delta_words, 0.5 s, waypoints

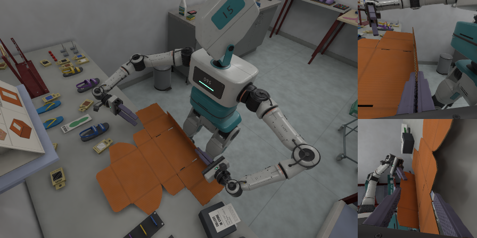R -197 781 640, 82 29 -49, -19 95 24, 70. L 151 818 482, -50 25 83, 79 -27 55, 3. Base. Camera 1730, 5 76 65, 100 -6 0

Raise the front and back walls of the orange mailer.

R right 58 down 30 near 71 tipaway 0 L right 20 up 4 away 12 tipnear 2 ccw 2 tipleft 7 close 3 B500500500
